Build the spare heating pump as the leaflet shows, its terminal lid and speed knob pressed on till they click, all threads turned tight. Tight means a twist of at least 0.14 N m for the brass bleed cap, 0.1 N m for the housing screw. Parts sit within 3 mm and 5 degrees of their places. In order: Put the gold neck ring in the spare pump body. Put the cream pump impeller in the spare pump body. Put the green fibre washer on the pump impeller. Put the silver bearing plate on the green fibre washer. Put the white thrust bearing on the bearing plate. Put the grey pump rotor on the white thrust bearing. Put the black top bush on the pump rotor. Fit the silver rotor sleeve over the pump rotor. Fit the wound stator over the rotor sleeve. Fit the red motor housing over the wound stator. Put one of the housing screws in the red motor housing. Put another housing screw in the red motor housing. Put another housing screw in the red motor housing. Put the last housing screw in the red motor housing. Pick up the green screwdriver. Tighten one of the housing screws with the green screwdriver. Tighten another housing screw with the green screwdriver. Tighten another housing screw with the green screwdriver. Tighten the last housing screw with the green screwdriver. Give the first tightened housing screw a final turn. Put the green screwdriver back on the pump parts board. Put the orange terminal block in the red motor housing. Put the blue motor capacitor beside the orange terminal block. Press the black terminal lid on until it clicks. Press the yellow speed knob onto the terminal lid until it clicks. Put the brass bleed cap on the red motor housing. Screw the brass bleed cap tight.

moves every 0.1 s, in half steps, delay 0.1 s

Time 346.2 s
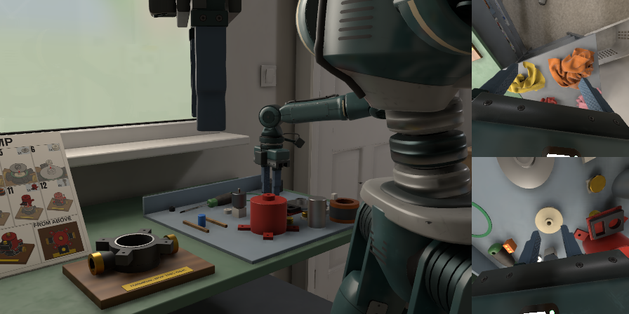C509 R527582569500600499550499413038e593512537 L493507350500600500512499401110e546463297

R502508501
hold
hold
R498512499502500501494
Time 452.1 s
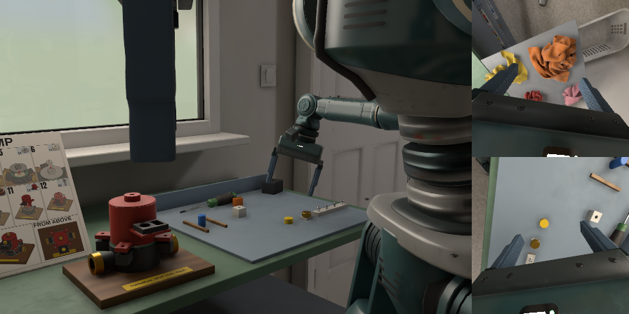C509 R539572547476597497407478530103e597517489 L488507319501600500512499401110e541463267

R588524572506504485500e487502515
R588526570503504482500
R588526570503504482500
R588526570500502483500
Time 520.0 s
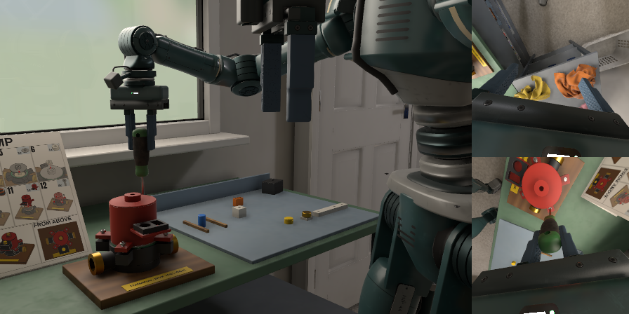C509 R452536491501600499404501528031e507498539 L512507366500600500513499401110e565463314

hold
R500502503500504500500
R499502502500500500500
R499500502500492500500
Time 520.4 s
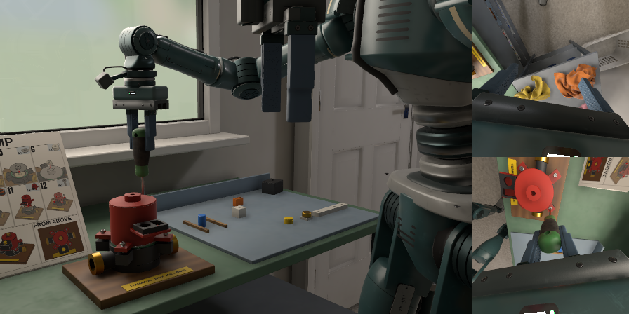C509 R452536491501600499412501548031e508499538 L512507366500600500513499401110e565463314

R498492499502450501500
R497484500502404501500e491474506
R496488499502382501500e491472506
R496498499500380500500e494480505
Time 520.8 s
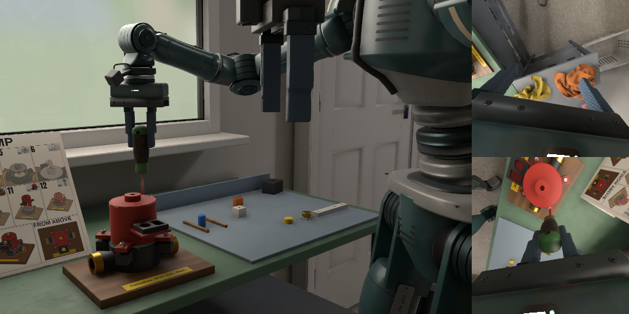C509 R452534491501600500400501504031e507497539 L512507366501600500513499401110e565463314

R497504498500378500500
R498502496501376498500
R498498496500376500500
R500498497500378500500
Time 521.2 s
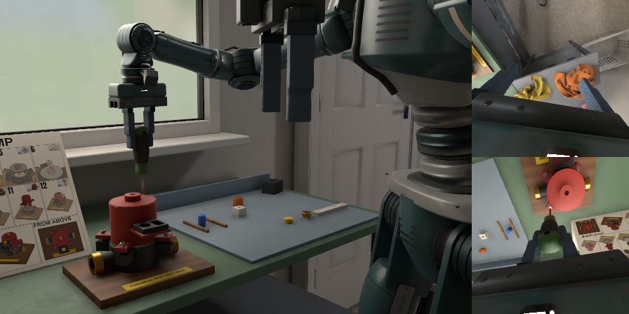C509 R451535491501600501435501424031e506494540 L512507366501600499513499401110e565463314

R500500497500378500500e498482506
R500500497500376500500
R502500497501378498500
R502500497500378500500
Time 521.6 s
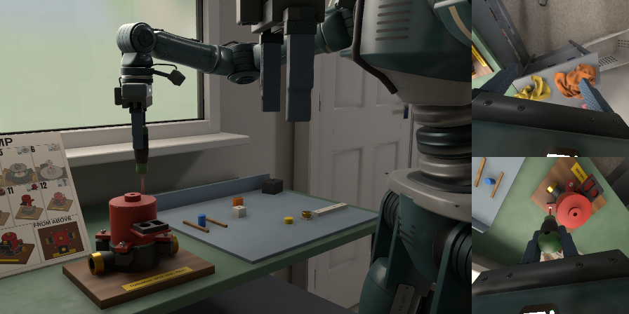C509 R451535490500600500518500402031e506490541 L512507366500600500513499401110e565463314

R502498497500378500500
R504500498500376500500
R504500498500376500500e498484506
R503498500500378500500
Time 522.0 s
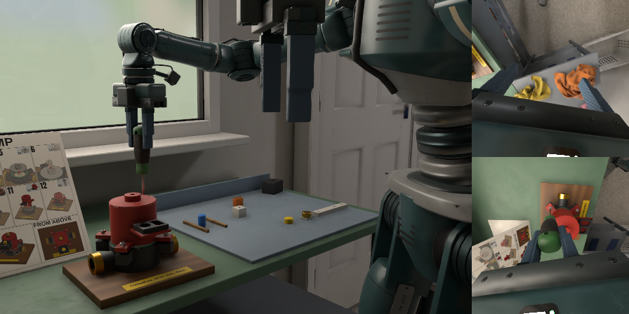C509 R452535490500600500588500453031e505489541 L512507366501600500513499401110e565463314

R503498500500378500500
R504500501500378500500
R503500502500378500500
R503500502500376500500
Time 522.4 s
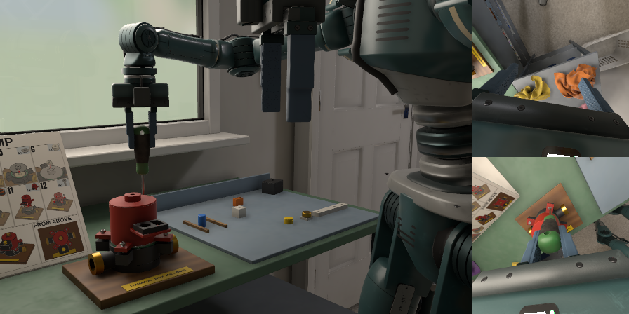C509 R452535490500600500592500539031e505486543 L512507366501600500513499401110e565463314

R500500503500376500500
R500500503500376500500e501486506
R499506504500378500500
R500510503500396500500
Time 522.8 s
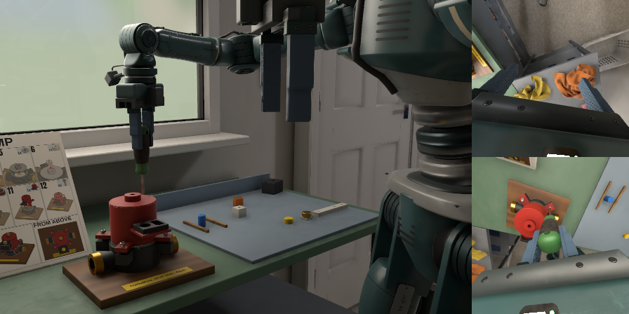C509 R453535490501600500526500597031e505484543 L512507366500600500513499401110e565463314

R502510501500476500500
R501504498500566500500
R500504497500614500500
R500506497500624500500e498506496
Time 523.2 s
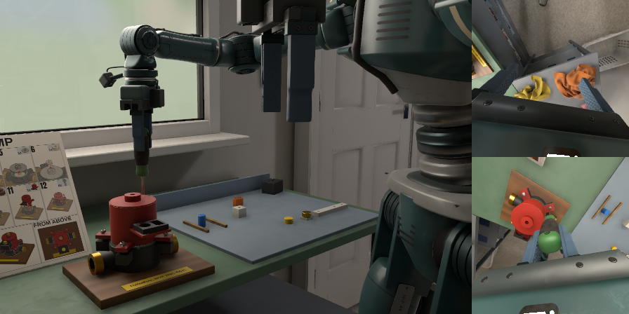C509 R453536490501600499527500596031e506485544 L512507366500600500513499401110e565463314

R500504497500624500500
R498504499500626500500
R497504498500626500500
R496504499500626500500
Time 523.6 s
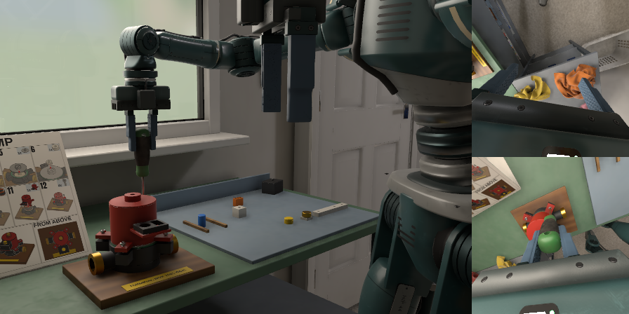C509 R452536490500600499592500538031e506486543 L512507366500600500513499401110e565463314

R496502499500624500500
R497502500500624500500e497508493
R496502502500624500500
R496502502500624500500
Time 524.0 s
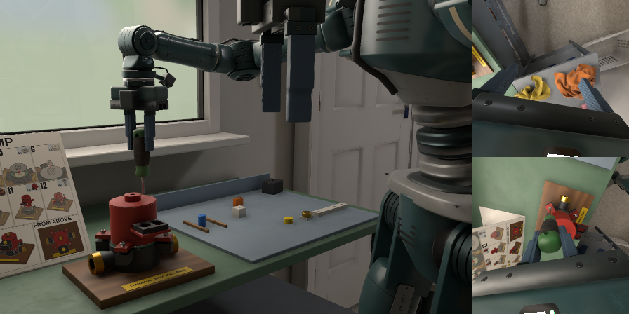C509 R452536489500600500587500451031e505489542 L512507366500600500513499401110e565463314

R498502503500624500500
R498502503500624500500e501508496
R498502503500622500500
R499502504500622500500
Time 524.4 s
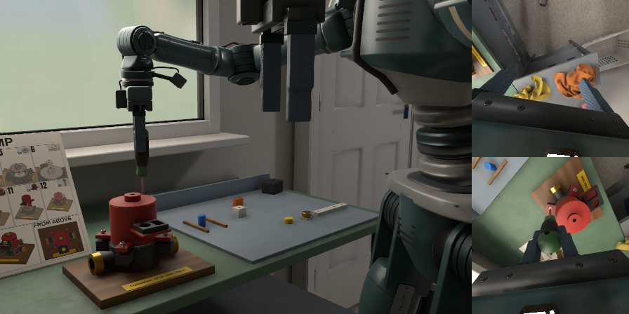C509 R451536490500600500516500401031e506491541 L512507366500600500513499401110e565463314

R500502503500622500500
R500502503500622500500e502512497
R502502504500624500500
R502502504500624500500
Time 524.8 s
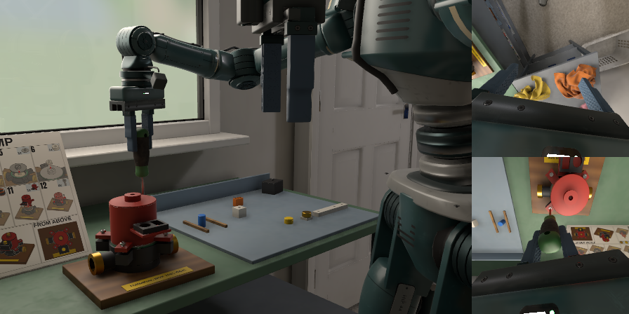C509 R451536491501600500433501426031e506494540 L512507366501600500513499401110e565463314

R503502502500622500500
R503502502500624500500e503516495
R503496500500624500500
R503490500500606500500
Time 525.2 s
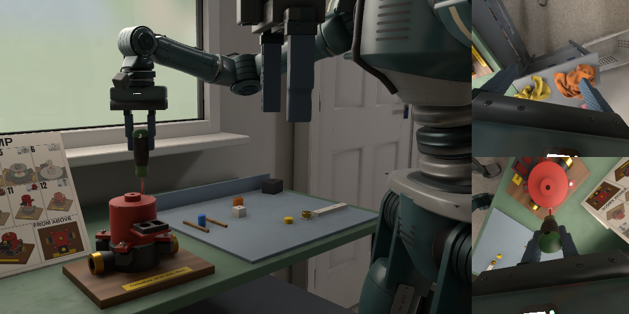C509 R452536491501600500400501507031e507497539 L512507366500600500513499401110e565463314

R500490500500524500500
R499494502500432500500e495482507
R497498500500386500500
R496498499500376500500
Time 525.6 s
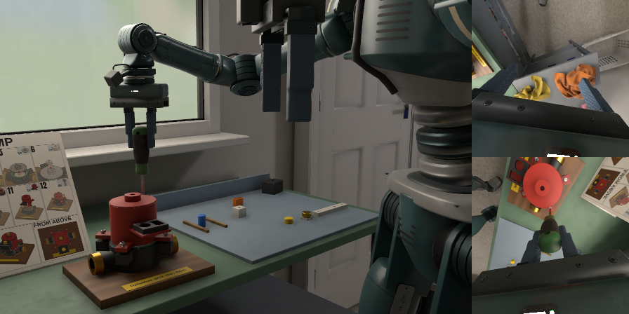C509 R452535491501600500400501505031e507497539 L512507366500600500513499401110e565463314

R497500498500376500500
R497498498500378500500
R500500497500378500500e495480507
R498500496500376500500
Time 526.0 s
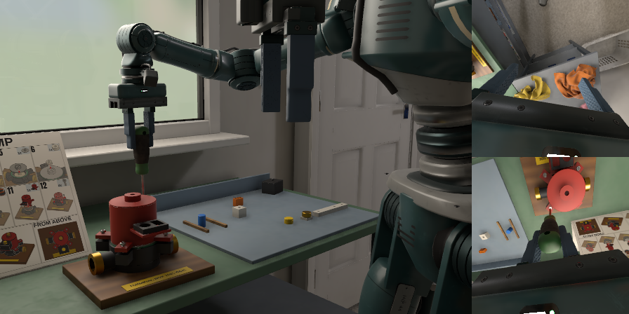C509 R451535491501600501434501425031e506494540 L512507366500600500513499401110e565463314

R500500497500378500500
R500498497500378500500
R502500497500378500500
R502500497500376500500
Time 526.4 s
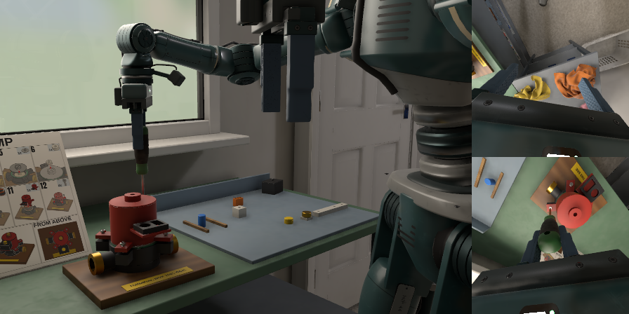C509 R451535490500600500517500402031e506491541 L512507366501600500513499401110e565463314

R502500497500376500500
R502498497500378500500e498484506
R504500498500378500500
R503498500500376500500
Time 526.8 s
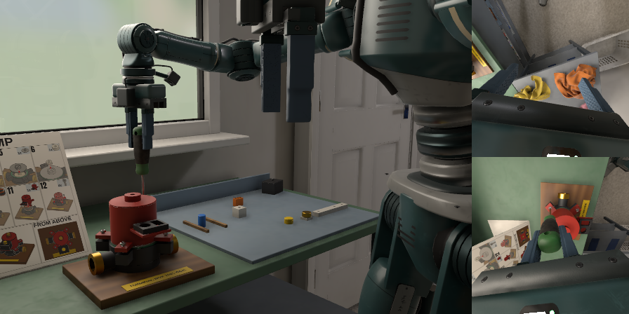C509 R451535490500600500588500453031e505489542 L512507366501600499513499401110e565463314

R504500501500378500500
R503500502502376501500
R503498502500378500500
R503498502500376500500e499486504
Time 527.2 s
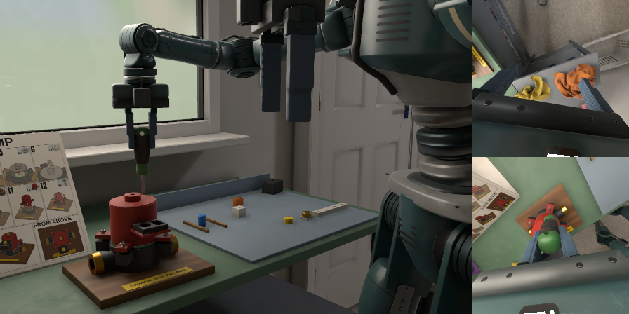C509 R452535490500600500592500540031e506487543 L512507366500600499513499401110e565463314

R503500502500378500500
R500500503500376500500
R499506504500376500500
R499512504500394500500
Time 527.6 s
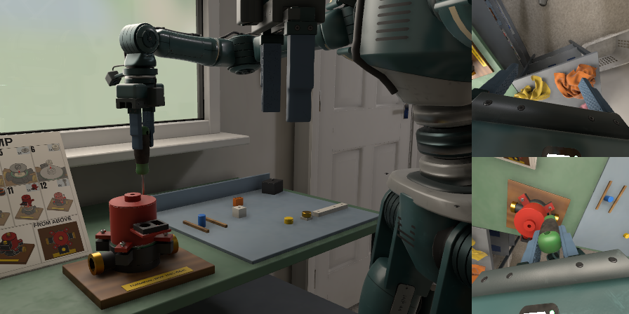C509 R453535490501600500526500597031e506485544 L512507366500600500513499401110e565463314

R500510500500478500500e502496504
R501504498500566500500
R500504497500614500500
R500504497500624500500
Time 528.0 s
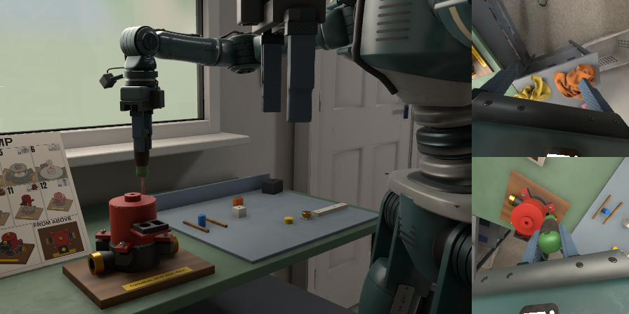C509 R453536490501600499528501596031e506484544 L512507366501600500513499401110e565463314

R498502496500624500500
R497502498500622500500
R497502498500624500500
R497502498500616500500e498502496
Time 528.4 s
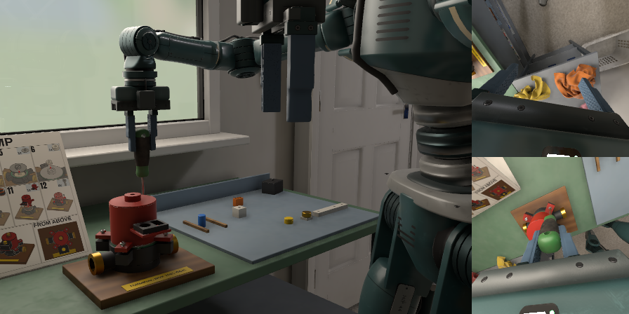C509 R452536490500600499593500538031e506487543 L512507366500600500513499401110e565463314

R498502499500572500500
R499502502500528500500
hold
hold
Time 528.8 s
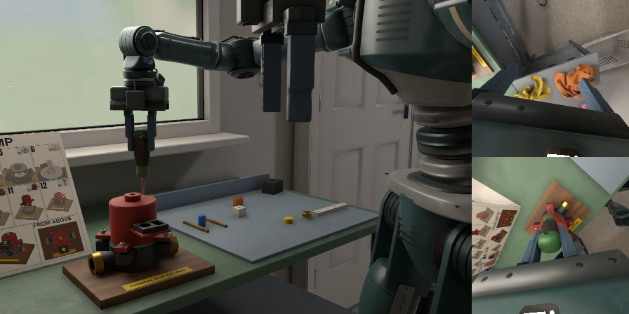C509 R452536489500600500600500495031e505487542 L512507366500600500513499401110e565463314

R497502500500550500500
R497502500500600500500
R497502500500620500500
R496502502500624500500
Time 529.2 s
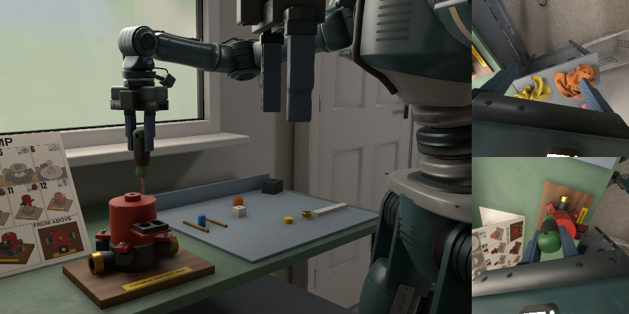C509 R452537490500600500587500451031e506488542 L512507366500600500513499401110e565463314

R496502502500624500500
R498502503500624500500
R498502503500624500500e501510496
R499502504500622500500
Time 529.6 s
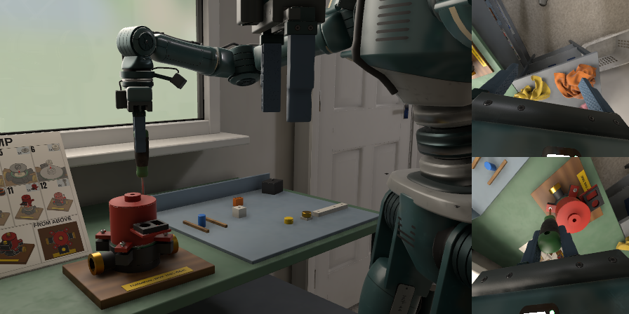C509 R451537490500600500516500401031e506492541 L512507366500600500513499401110e565463314

R500502503500622500500
R500502503500624500500
R500502503500624500500e502512497
R502502504500624500500
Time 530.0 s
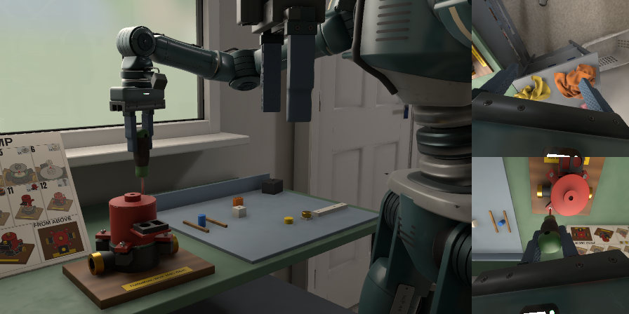C509 R451537491501600500433501426031e506494540 L512507366500600500513499401110e565463314

R503502502500622500500
R503502502500624500500
R503496500500622500500e503512495
R503490500500606500500
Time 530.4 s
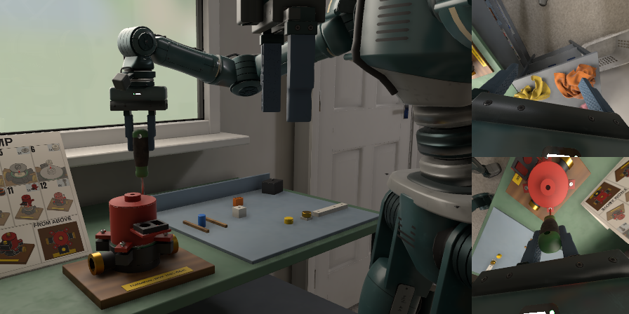C509 R452537491501600500400501507031e507498539 L512507366500600500513499401110e565463314

R500488500500524500500
R499494502500434500500
R497498500500386500500
R496500499500378500500
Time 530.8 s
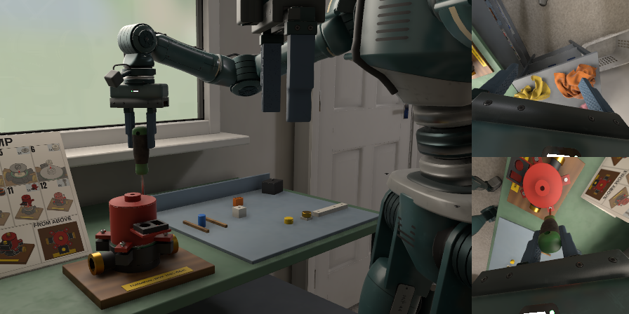C509 R452535491501600500400501505031e507498539 L512507366500600500513499401110e565463314

R497500498500378500500e495480507
R497500498500378500500
R498498496500378500500
R498498496500376500500
